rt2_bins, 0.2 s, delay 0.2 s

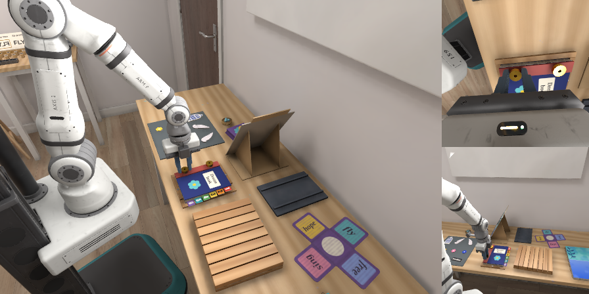R 338 -145 50, 0 0 -100, 93 -37 0, 25. Base. Camera -20 -723 669, 53 58 -62, 73 -69 -2

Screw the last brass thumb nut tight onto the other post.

0 128 127 128 127 129 45 255 128 128 128
